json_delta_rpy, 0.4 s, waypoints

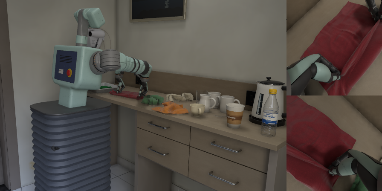R 556 43 857, -61 11 -79, 79 -1 -61, 0, tips 12 38 105, 18 44 106, 4 38 103. L 522 250 857, -61 -10 -79, -79 1 61, 0, tips 12 -34 105, 18 -40 105, 4 -39 105. Base. Camera -797 -1386 1259, 68 70 -20, 72 -70 2

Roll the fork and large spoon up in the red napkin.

{"right": {"position": {"x": 0.6, "y": 0.1, "z": -1.3}, "rotation": {"roll": -0.1, "pitch": 0.4, "yaw": 0.0}, "thumb": {"thumb_x": 3.0, "thumb_y": 19.9, "thumb_z": -9.3}, "index": {"index_x": -1.6, "index_y": -16.2, "index_z": -7.0}, "middle": {"middle_x": -0.7, "middle_y": -2.8, "middle_z": -1.7}}, "left": {"position": {"x": -0.1, "y": -0.2, "z": -1.1}, "rotation": {"roll": 0.4, "pitch": 0.5, "yaw": 0.0}, "thumb": {"thumb_x": 4.9, "thumb_y": -34.4, "thumb_z": -19.7}, "index": {"index_x": -3.0, "index_y": 22.3, "index_z": -12.5}, "middle": {"middle_x": 0.6, "middle_y": 10.3, "middle_z": -6.3}}, "base": {"forward": -0.1, "left": 0.0, "turn_left": 0.0}}
